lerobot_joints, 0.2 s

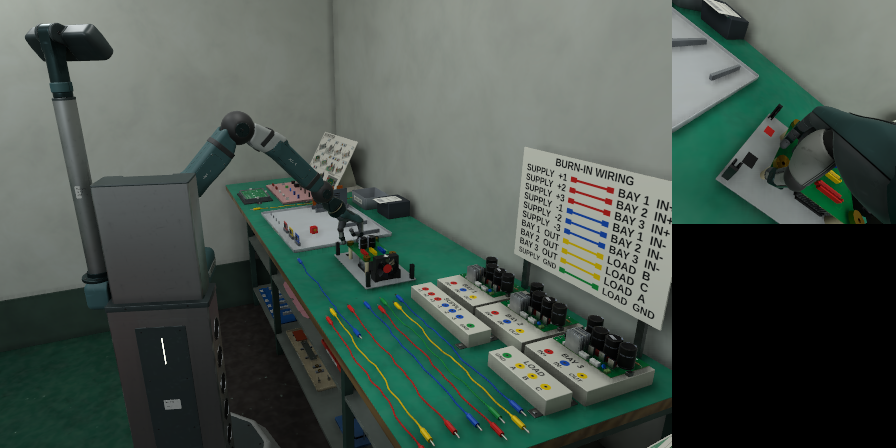R joints 66 36 102 5 10, 332 -551 877, 10 3 -99, 28 -96 0, 22, tips 15 21 124, 14 73 125, 7 44 74. Torso joints 581. Base. Camera -1343 -415 1527, 94 -5 -33, -6 -100 -3
{"j1.pos": 65.7, "j2.pos": 35.7, "j3.pos": 101.7, "j4.pos": 5.1, "j5.pos": 9.8, "grip.pos": 23, "thumb_x.pos": 15.1, "thumb_y.pos": 20.9, "thumb_z.pos": 123.5, "index_x.pos": 14.3, "index_y.pos": 72.6, "index_z.pos": 125.4, "middle_x.pos": 6.5, "middle_y.pos": 43.9, "middle_z.pos": 74.3, "t1.pos": 581.2, "forward.pos": 0.0, "left.pos": 0.0, "turn_left.pos": 0.0}

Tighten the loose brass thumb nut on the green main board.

{"j1.pos": 65.7, "j2.pos": 35.7, "j3.pos": 101.6, "j4.pos": 5.2, "j5.pos": 9.8, "grip.pos": 23, "thumb_x.pos": 15.1, "thumb_y.pos": 22.2, "thumb_z.pos": 124.5, "index_x.pos": 13.3, "index_y.pos": 75.4, "index_z.pos": 127.8, "middle_x.pos": 6.5, "middle_y.pos": 43.9, "middle_z.pos": 74.4, "t1.pos": 581.2, "forward.pos": 0.0, "left.pos": 0.0, "turn_left.pos": 0.0}
